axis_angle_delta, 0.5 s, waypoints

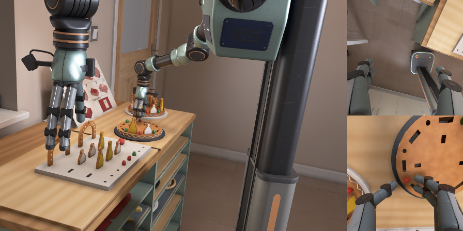R 339 -659 68, 0 0 -100, 28 96 0, 34, tips 0 -25 145, 12 27 146, -12 25 146. L 388 344 343, 0 0 -100, 0 -100 0, 126, tips 0 75 145, 12 -74 147, -12 -74 147. Base. Camera 207 964 573, -2 -96 -29, -100 -1 10

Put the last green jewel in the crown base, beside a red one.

right position: -0.3 7.3 7.1; rotation: 0.81 -0.26 0.52 0.1; gripper: 3.6; thumb: 0.0 -0.2 0.0; index: 0.0 -0.1 0.1; middle: 0.0 0.0 0.1
left position: -0.1 0.0 0.0
base: 0.0 0.0 0.0
